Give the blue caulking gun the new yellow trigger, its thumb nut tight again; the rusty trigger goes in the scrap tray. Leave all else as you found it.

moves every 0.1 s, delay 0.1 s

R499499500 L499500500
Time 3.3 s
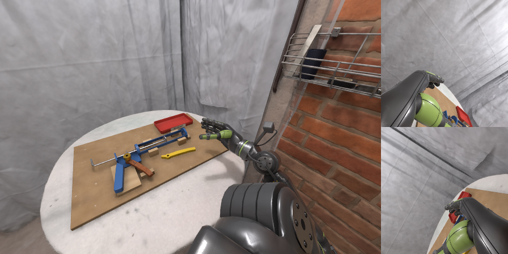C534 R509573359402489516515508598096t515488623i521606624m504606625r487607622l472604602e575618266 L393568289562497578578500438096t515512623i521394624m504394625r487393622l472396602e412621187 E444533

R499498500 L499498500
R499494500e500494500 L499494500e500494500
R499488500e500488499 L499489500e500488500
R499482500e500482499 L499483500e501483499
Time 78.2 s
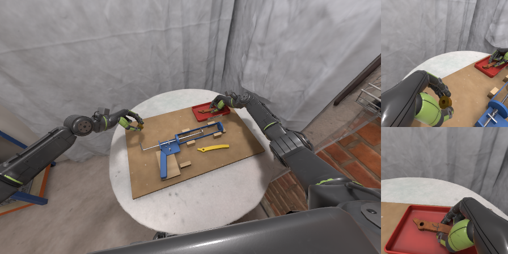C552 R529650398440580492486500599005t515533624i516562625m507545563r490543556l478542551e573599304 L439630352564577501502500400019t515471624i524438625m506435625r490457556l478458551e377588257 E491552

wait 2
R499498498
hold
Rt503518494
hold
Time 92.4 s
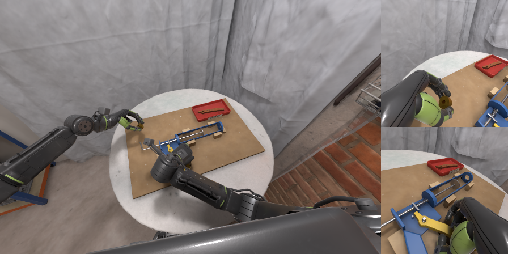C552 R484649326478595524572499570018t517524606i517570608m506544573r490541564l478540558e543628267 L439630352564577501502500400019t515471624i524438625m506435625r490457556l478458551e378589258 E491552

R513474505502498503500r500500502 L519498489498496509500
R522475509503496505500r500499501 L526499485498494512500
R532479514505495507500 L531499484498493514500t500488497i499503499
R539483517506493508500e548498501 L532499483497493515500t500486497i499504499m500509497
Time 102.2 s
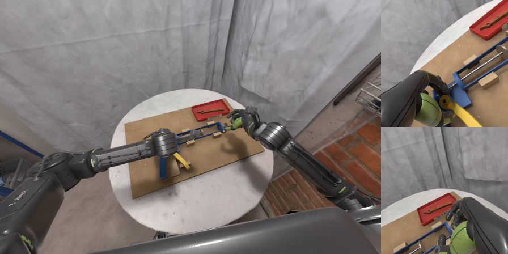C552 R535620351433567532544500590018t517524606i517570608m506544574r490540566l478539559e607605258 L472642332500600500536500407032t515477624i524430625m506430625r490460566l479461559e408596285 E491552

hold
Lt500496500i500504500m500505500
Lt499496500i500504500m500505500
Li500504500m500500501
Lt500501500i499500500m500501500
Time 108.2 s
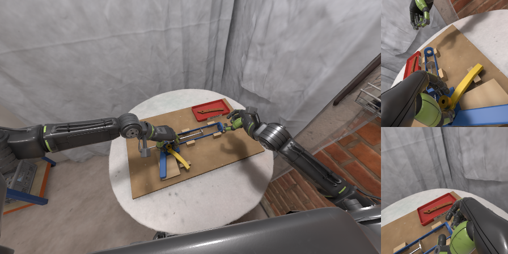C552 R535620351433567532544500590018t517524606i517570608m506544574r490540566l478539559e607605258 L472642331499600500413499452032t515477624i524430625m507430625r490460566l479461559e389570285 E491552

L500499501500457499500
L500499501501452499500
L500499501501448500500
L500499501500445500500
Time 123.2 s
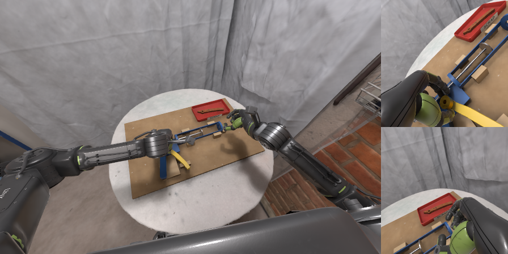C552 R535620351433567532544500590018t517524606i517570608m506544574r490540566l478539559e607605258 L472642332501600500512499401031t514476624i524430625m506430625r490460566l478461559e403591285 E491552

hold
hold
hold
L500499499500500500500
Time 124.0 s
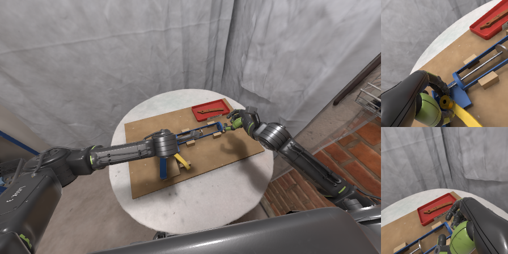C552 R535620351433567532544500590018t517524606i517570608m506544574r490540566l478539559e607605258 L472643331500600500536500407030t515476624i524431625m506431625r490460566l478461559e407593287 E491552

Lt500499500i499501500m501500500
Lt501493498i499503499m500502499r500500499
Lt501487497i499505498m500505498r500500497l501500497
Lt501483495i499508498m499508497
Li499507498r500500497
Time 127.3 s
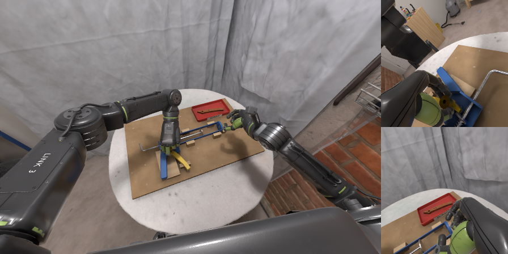C552 R535620351433567532544500590018t517524606i517570608m506544574r490540566l478539559e607605258 L472642331500600499507501600020t515471624i523437625m506435625r490458556l478458551e431572304 E491552

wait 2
L498498500
Le501495501
L499498499
hold
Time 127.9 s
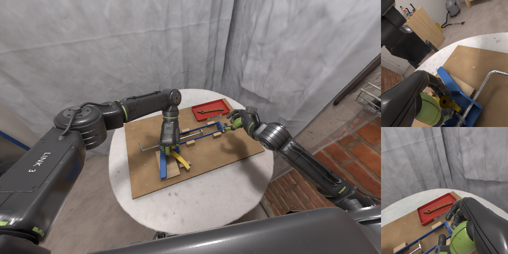C552 R535620351433567532544500590018t517524606i517570608m506544574r490540566l478539559e607605258 L472642331500600499507501600020t515471624i523437625m506435625r490458556l478458551e431571304 E491552

Lt499485496i500506498m499507498r500499500
L500498499501498500500t500493498i500503499m500503499
L500497499501495500500t500501500i500499500m500499500r500501500
L499498499500485500500t500503500i499497500m501498500r500501500
L499498498500472499500t500504500i499496500m500496500
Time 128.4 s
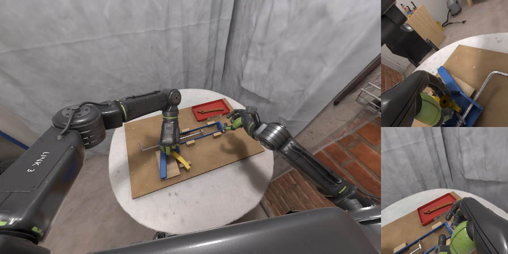C552 R535620351433567532544500590018t517524606i517570608m506544574r490540566l478539559e607605258 L472642331499600500504500600022t515472624i524436625m506434625r490457556l478458551e430570304 E491552

L499499498500458499500t500504500i500496500
L499499499500448500500m500498500e456505485
L499500499500442500500t500501500i500498500r500501502l500501503
L499499499500441499500i500498500r500501506e448500477
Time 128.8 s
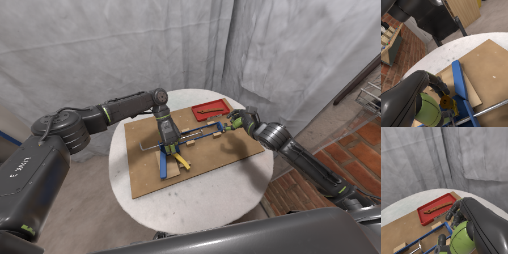C552 R535620351433567532544500590018t517524606i517570608m506544574r490540566l478539559e607605258 L472642331499600500449500586030t515476624i524432625m506431625r490458556l478458551e417573301 E491552

L500499498501443499500m500499500r500500505l501502506
L500499498501445499500r500501503
L500499498500451498500r500500502l500500503e467489480
L500499499500459499500r500500502l500500502
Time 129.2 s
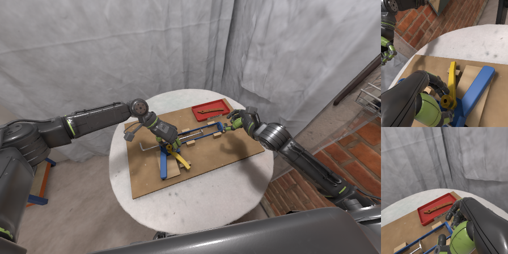C552 R535620351433567532544500590018t517524606i517570608m506544574r490540566l478539559e607605258 L472642331499600500404499528031t515477624i524430625m506430625r490459561l479460556e397572291 E491552

L500499499500465500500r500500502l500500502
L501500498500468499500r500500502
L500499498500469499500r500500502e492503492
L501499498500468499500r500500502e493524487
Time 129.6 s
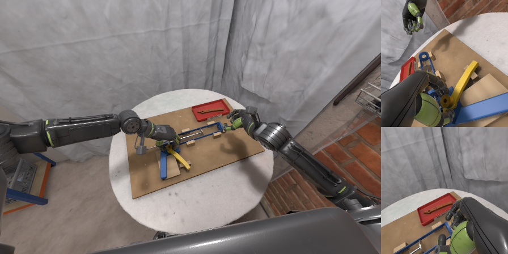C552 R535620351433567532544500590018t517524606i517570608m506544574r490540566l478539559e607605258 L472642331499600500407499464032t515477624i524430625m506430625r490459564l479461559e390566287 E491552

L500500499500464500500
L499499500500459500500
L499498502501453500500
L500499501501448500500
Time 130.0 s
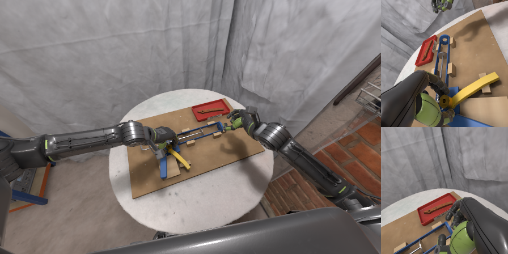C552 R535620351433567532544500590018t517524606i517570608m506544574r490540566l478539559e607605258 L472642331500600499438499422032t515477624i524430625m506430625r490459566l479461559e389576283 E491552

L500499501500444500500
L500499500500447500500e538527513
L500500500500457500500
L499499500500472501500
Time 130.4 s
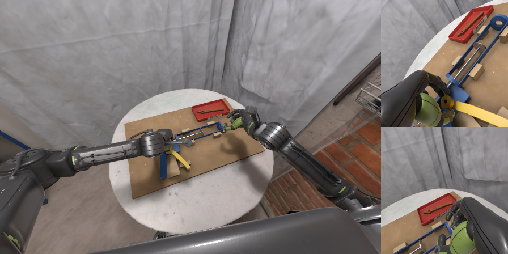C552 R535620352433567532544500590018t517524606i517570608m506544574r490540566l478539559e607605258 L472642331501600499511499401032t515477624i524430625m506430625r490459566l479461559e401590285 E491552

L499500499500487501500
L499499499500496501500
hold
hold
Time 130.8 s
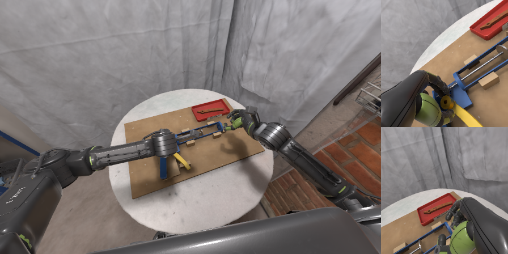C552 R535620351433567532544500590018t517524606i517570608m506544574r490540566l478539559e607605258 L472642332500600500536500407032t515477624i524430625m506430625r490459566l479461559e407594286 E491552

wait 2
L500500499
hold
L500500499
hold
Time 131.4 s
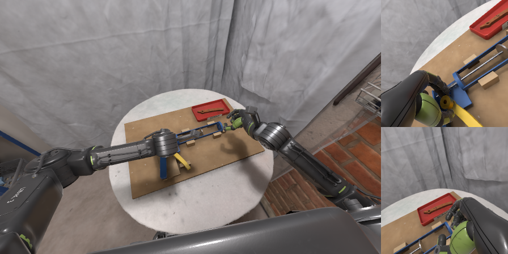C552 R535620351433567532544500590018t517524606i517570608m506544574r490540566l478539559e607605258 L472642332500600500536500407032t515477624i524430625m506430625r490459566l479461559e407594287 E491552

hold
Lt500496500i500504500m500505500
Lt500495500i500505500
Lm500505500
Lt500501500i500505500m500505500
Lt500497499i500501499m500501499
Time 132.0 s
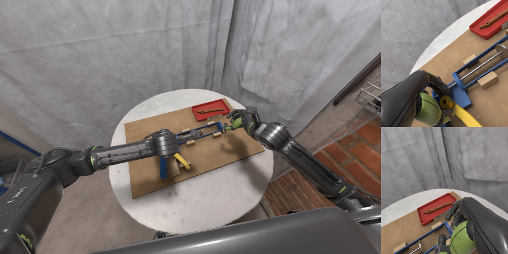C552 R535620351433567532544500590018t517524606i517570608m506544574r490540566l478539559e607605258 L472642332500600499536500407025t515474624i524434625m506434625r490459566l479461559e408594287 E491552

Lt501490498i499503499m500504498r500500498l500500498
Lt502483495i499505498m499506497r500500497
Lt502483495i499506498l501500497
L499499499500501500500t501483495i499507498m500508497r500500497
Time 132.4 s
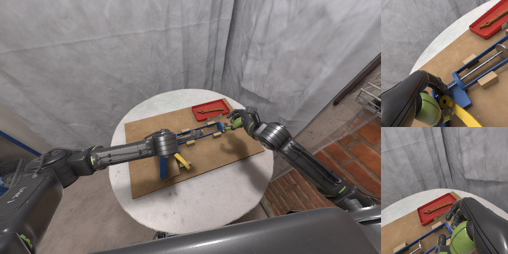C552 R535620351433567532544500590018t517524606i517570608m506544574r490540566l478539559e607605258 L472642332500600499536500407021t515472624i523436625m506435625r490459564l478461558e408594287 E491552

L499499499500507500500t500490498i500504499m500506498r500500497l501499498
L499498499501516500500l500500498
L499499499501531500500r500500497l500500498e474483494
L500499499500545500500l500500498
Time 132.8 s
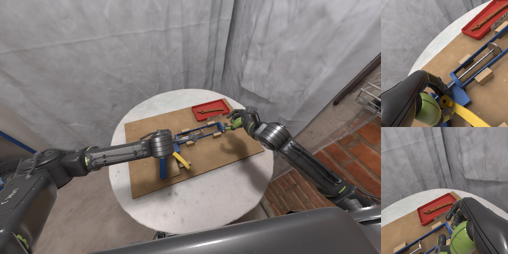C552 R535620351433567532544500590018t517524606i517570608m506544574r490540566l478539559e607605258 L472643331499600500519500402021t515472624i524436625m506435625r490460561l479460555e405593286 E491552

L499499499499552500500t500487497i499504499r500499497l500499498
L499499498500553499500t500486496i499505499m500507498l500499498e472468493
L500499498500551499500t500484495m500508497r499499498l500499498
L500499498500546499500i499506498r499499498e492463508
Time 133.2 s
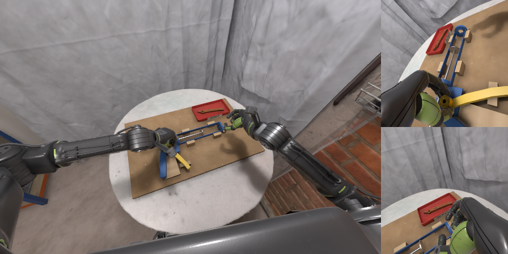C552 R535620352433567532544500590018t517524606i517570608m506544574r490540566l478539559e607605259 L473643332499600499455499411021t516471624i524436625m506435625r491459558l479459553e391581283 E491552

L500499499500540499500l500499499
L500499499500533500500r500499499
L499499499501530500500t499488496i499504499m500507497r500498499
L499499500500529500500t499486496i499505499
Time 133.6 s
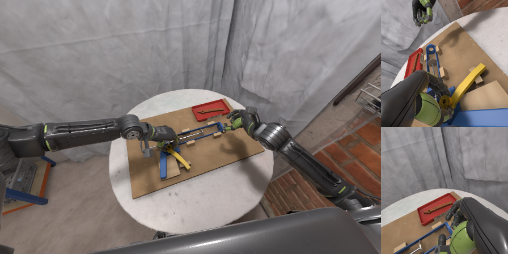C552 R535620351433567532544500590018t517524606i517570608m506544574r490540566l478539559e607605258 L472643331499600499410499457020t515471624i524437624m506436625r490458556l478458551e390568286 E491552

L500499500500532500500t499485496m500508497
L500499499500539500500i499506498
L500499499500545500500
L500499499500550500500
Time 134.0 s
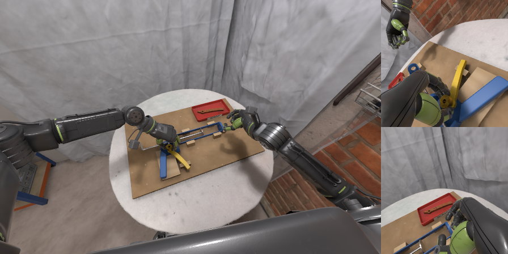C552 R535620351433567532544500590018t517524606i517570608m506544574r490540566l478539559e607605258 L472643332499600500400499507020t516471624i524436625m506435625r490457556l478458551e394570289 E491552

L500499498500553500500
L500499498500554500500
L500499498499555501500e551497523
L500499498500555501500
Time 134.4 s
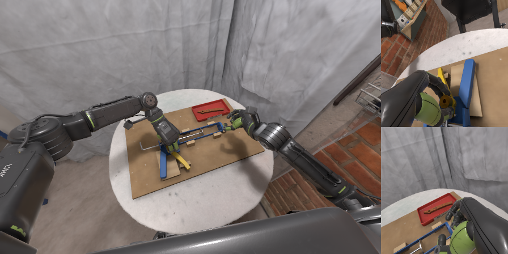C552 R535620351433567532544500590018t517524606i517570608m506544574r490540566l478539559e607605258 L472643331501600500433500574020t515471624i524436624m506436625r490457556l478458551e409574297 E491552

L499498498500553501500
L499498498500545501500e538494510
L499499498500534502500
L499499498500518502500
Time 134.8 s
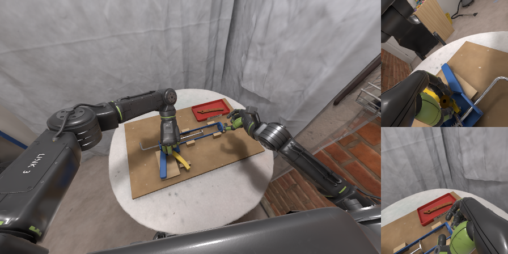C552 R535620351433567532544500590018t517524606i517570608m506544574r490540566l478539559e607605258 L472643331501600500497500600020t515471624i524436624m506436625r490457556l478458551e427572303 E491552

hold
hold
Lt498485496i499505499m500507498
L499498498500497500500t499493498i500502500m500503499
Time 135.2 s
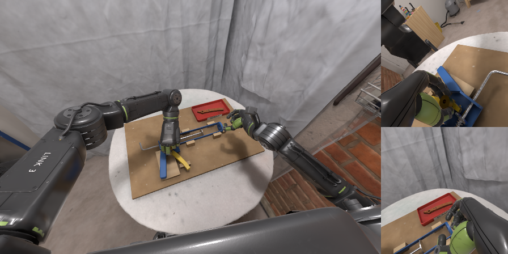C552 R535620351433567532544500590018t517524606i517570608m506544574r490540566l478539559e607605258 L472643331500600500507500600020t515471624i524437624m506436625r490457556l478458551e431571304 E491552

L499498498500492500500t501500500i500499500m500499500
L499499498500481500500t501502500i500497500m500498500
L499499498500468499500t501504500i500496500m500496500
L500499498500455499500e464503491
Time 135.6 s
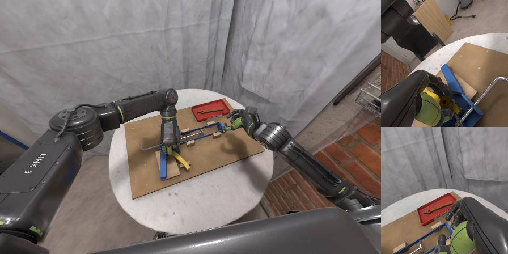C552 R535620351433567532544500590018t517524606i517570608m506544574r490540566l478539559e607605258 L472642331499600500487500599024t515474624i524435625m506434625r490457556l478458551e428572304 E491552

L499499499500446499500t500502500i500499500
L499499500500442500500i500499500m500499500r500501502l500501501
L500499499500442499500i500498500m500499500r500502506l501502505e449502475
L500499499501443499500r500502504l500501504
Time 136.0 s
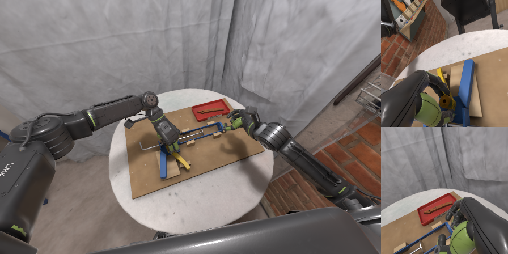C552 R535620351433567532544500590018t517524606i517570608m506544574r490540566l478539559e607605258 L472643331499600500427500568029t516476624i524433625m506431625r490457556l478458551e410574298 E491552

L500498499501446499500r500502507l501502504e460491477
L500499498500453499500i500499501l501502503
L500499499500461499500r500501505l501501504
L500499499500466499500r500500502l500500502
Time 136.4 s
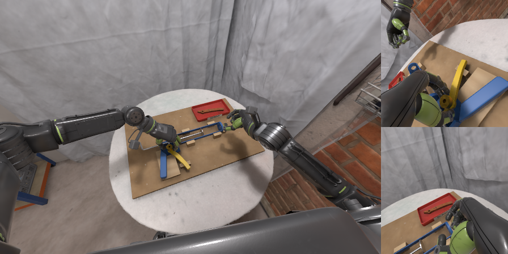C552 R535620351433567532544500590018t517524606i517570608m506544574r490540566l478539559e607605258 L472643331499600500401499490031t515476624i524430625m506430625r490460564l479461557e394571289 E491552

L501499498500468499500r500500501l500500501e491496493
L501499498500468499500r500500501l500500501e492512489
L501499498500465500500e495532484
L500499500500461500500e500540484
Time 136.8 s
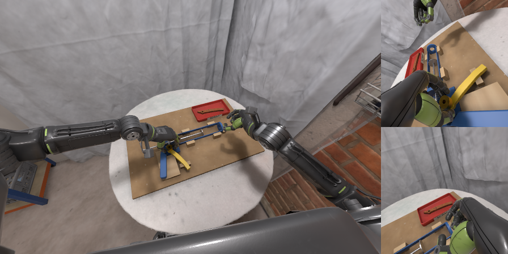C552 R535621351433567532544500590018t517524606i517570608m506544574r490540566l478539559e607605258 L473643331500600499416499445031t515476624i524430626m506430625r490460566l479461559e389570285 E491552

L499499501501455500500
L499499502501449500500
L500498502500445500500
L499499501500443500500
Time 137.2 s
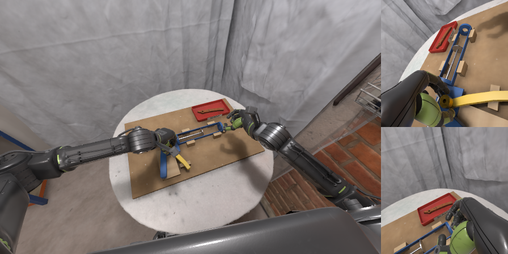C552 R535620351433567532544500590018t517524606i517570608m506544574r490540566l478539559e607605258 L473643331500600499461499408031t515476624i524430626m506430625r490460566l479461560e392586280 E491552

L499499500500452500500e538521513
L500500499500463501500
L499500499500479501500
hold
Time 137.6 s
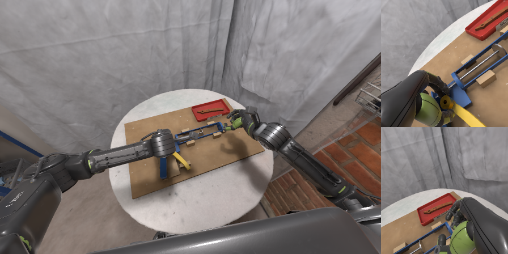C552 R535620351433567532544500590018t517524606i517570608m506544574r490540566l478539559e607605258 L473643332501600500533499406031t515476624i524430626m506430625r490460566l479461560e406596284 E491552

L499499499
hold
Lt500495500i500506500m500505500
hold
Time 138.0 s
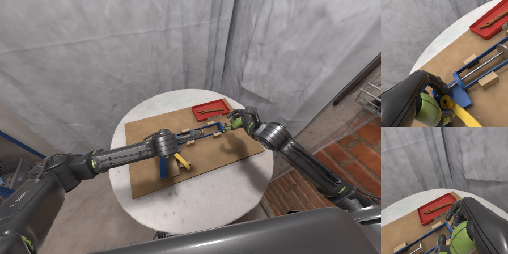C552 R535620351433567532544500590018t517524606i517570608m506544574r490540566l478539559e607605258 L472643332500600500536500407031t515476624i524430626m506430625r490460566l479461560e408597285 E491552

Li500507500
Lt500499500i500502500m501500500
Lt500493499i499504499m500502499r500500499l500500499
Lt501487496i499506497m500505497r500500497l501500497
L499499499500501500500t501483495i499508497m500507497
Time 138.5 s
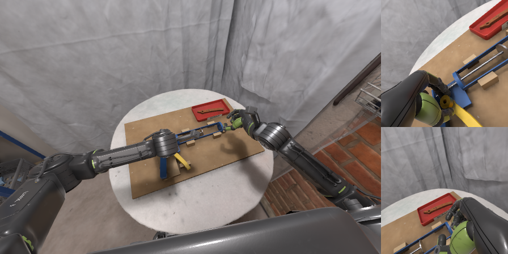C552 R535620351433567532544500590018t517524606i517570608m506544574r490540566l478539559e607605258 L472643332500600500536500407023t515473625i524436626m506434625r490460566l479461560e408597285 E491552

L499499499500507500500r500500497e493494501
L499498499501516500500t501483495i499509498m500507498r500500497l501499497
L499499499501531500500
L500499499500545500500r500500497e465476490
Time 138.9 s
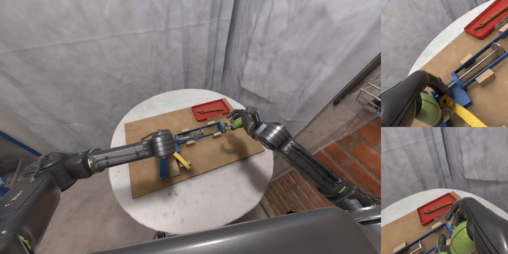C552 R535620351433567532544500590018t517524606i517570608m506544574r490540566l478539559e607605258 L472643332500600499529500404020t516471624i524437625m506436624r490460563l479461557e405595284 E491552

L500499499500552500500r500500497l500500498
L499499498500554500500
L499499498500550500500r500499497l500500498
L500499498500547500500e489463509
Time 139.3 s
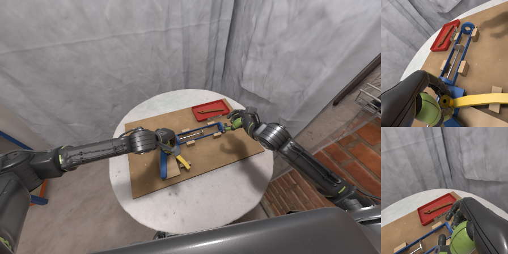C552 R535621352433567532544500590018t517524606i517570608m506544574r490540566l478539559e607606258 L473643332499600499455499411020t516471624i524437626m506436625r490460559l479460553e392584281 E491552

L500499498500540499500
L499499499500535499500i498509497r499499499l500499499
L499499499500532500500
L499499499500532500500
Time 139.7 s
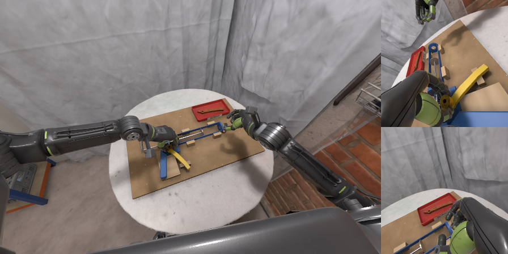C552 R535620351433567532544500590018t517524606i517570608m506544574r490540566l478539559e607605258 L472643331500600500415499448020t515471624i524437626m506436625r490459557l479460552e389571285 E491552

L499499499500535500500r500499499l500499499e513503510
L499499499500539500500
L499499499500544500500
L500499499500550500500e535507521
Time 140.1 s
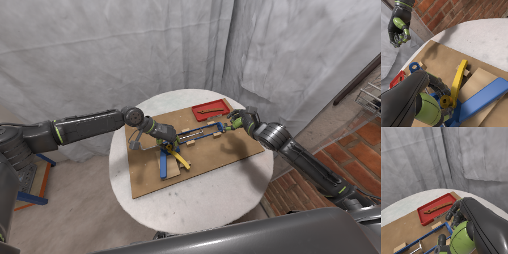C552 R535620351433567532544500590018t517524606i517570608m506544574r490540566l478539559e607605258 L472643332499600500400499495020t516471624i524437626m506436625r490458557l478459551e394572289 E491552

L500499498500554500500
L500499498500554500500
L500499498501554501500e550498522
L499499498501554501500
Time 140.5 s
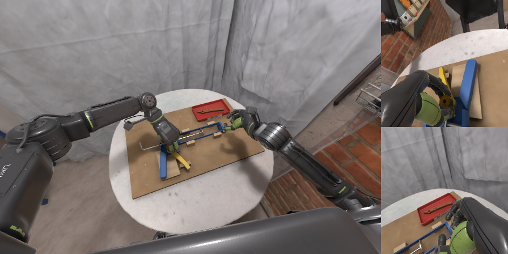C552 R535620351433567532544500590018t517524606i517570608m506544574r490540566l478539559e607605258 L472643331500600499430501571020t516471624i524437625m506436625r490458556l478459551e411574298 E491552

L499499499500552501500e546493513
L499499499500542501500
L499499498501529501500
L499499498501515501500
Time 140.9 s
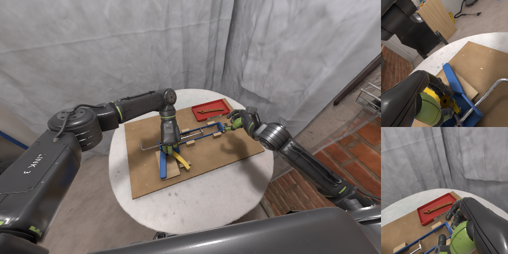C552 R535620351433567532544500590018t517524606i517570608m506544574r490540566l478539559e607605258 L472643331500600499488501599020t516471624i524437625m506436625r490458556l478459551e429572304 E491552

hold
hold
L498499499500497500500t500486496i499508498m500506498r500499500
L498499499500492500500t500494498i499503499m500502499
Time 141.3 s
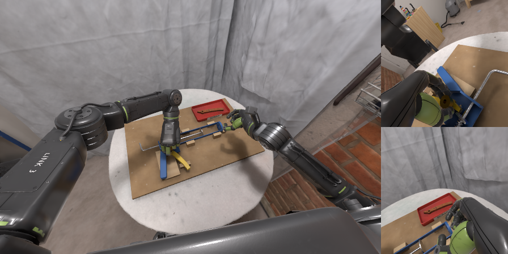C552 R535620351433567532544500590018t517524606i517570608m506544574r490540566l478539559e607605258 L472643331500600500507500600020t516471624i524437625m506436625r490458556l478459551e431572304 E491552

L499499499501480500500t500501500i500499500m500499500r500501500
L499499499501468500500t501503500i500497500m500497500r500501500e476500495
L499499499500455499500t501505500i500495500m500496500
L499499499500445499500m500496500
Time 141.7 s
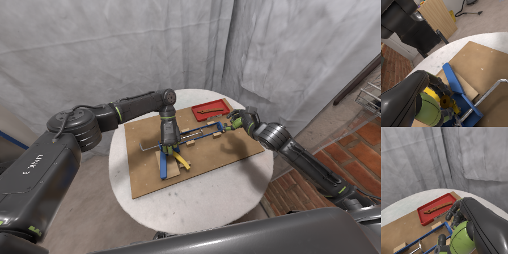C552 R535620351433567532544500590018t517524606i517570608m506544574r490540566l478539559e607605258 L472643331500600500486500599022t515473624i524436626m506435625r490458556l478459551e425572303 E491552

L500499499500441499500t500502500e447505478
L500498499500441499500i500497500m500499500r500500503l500501501
L500499498500442499500r500501504l500502505e453496475
L500499498501446499500r500503505l500501504e462486480
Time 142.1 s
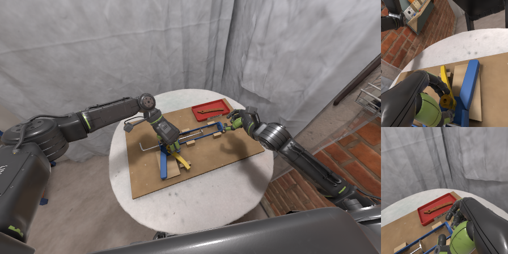C552 R535620351433567532544500590018t517524606i517570608m506544574r490540566l478539559e607605258 L472643331499600500413499549031t516477624i524431626m506430625r490458557l478459551e404574295 E491552

L500498499501464499500t499500500r500501506l500501503
Lm500499500l501501505
L501499499500498499500r500499503l501501504
Lr500500502l501500504
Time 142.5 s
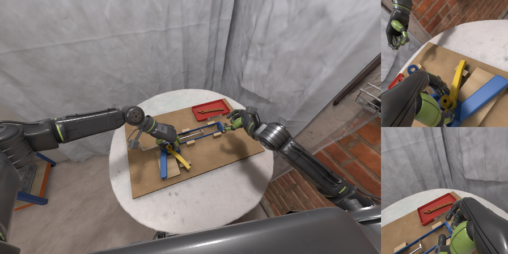C552 R535620351433567532544500590018t517524606i517570608m506544574r490540566l478539559e607605258 L472643331500600500400500499032t515477624i524430626m506430625r490460563l478461556e394570289 E491552

L499499499500499500500r500500502
L499500499500487501500
L499500499500474501500
L499499498500470500500
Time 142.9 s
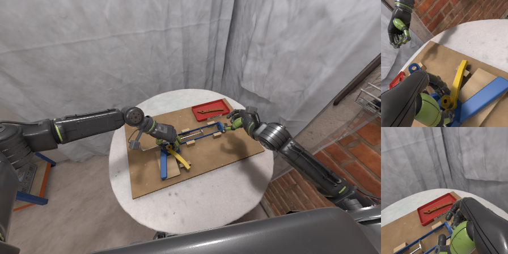C552 R535620351433567532544500590018t517524606i517570608m506544574r490540566l478539559e607605258 L472643331499600499400499491032t515477624i524430626m506429625r490460566l479461560e393569289 E491552

L500498498500472499500e495485499
L500499499500473499500
L501499499500473499500
L501500498500470500500
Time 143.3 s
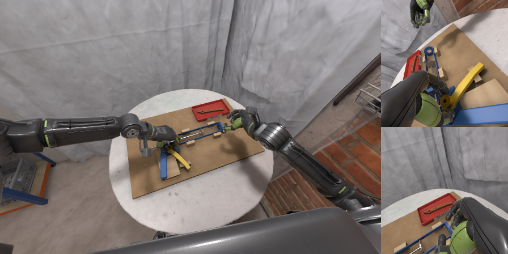C552 R535620351433567532544500590018t517524606i517570608m506544574r490540566l478539559e607605258 L472643331500600500413499451032t515477624i524430626m506429625r490460566l479461560e390564288 E491552

L500499500500464500500
L499498501501458500500
L499498501501454500500
L500499501501452500500e524529507
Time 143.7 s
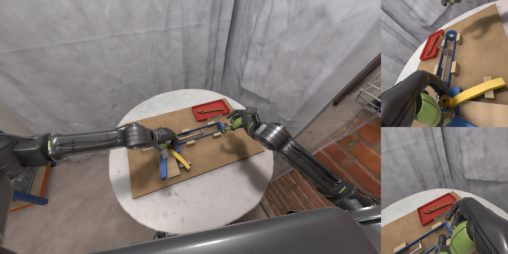C552 R535620351433567532544500590018t517524606i517570608m506544574r490540566l478539559e607605258 L473643331500600499449499414032t515477624i524430626m506429625r490460566l479461560e390576284 E491552

L500500501500452500500
L500499500500457500500e533520513
L500499499500463500500
L500499499500475501500
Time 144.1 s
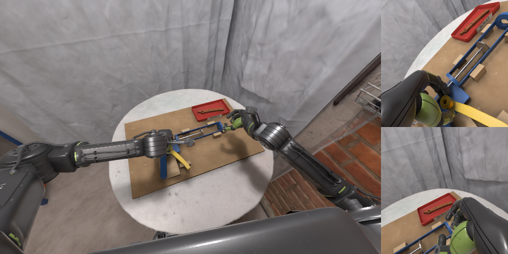C552 R535620351433567532544500590018t517524606i517570608m506544574r490540566l478539559e607605258 L472643332500600500514500401032t515477624i524430626m506429625r490460566l479461560e401587288 E491552

hold
L499499499500498500500
hold
Li500502500m500501500
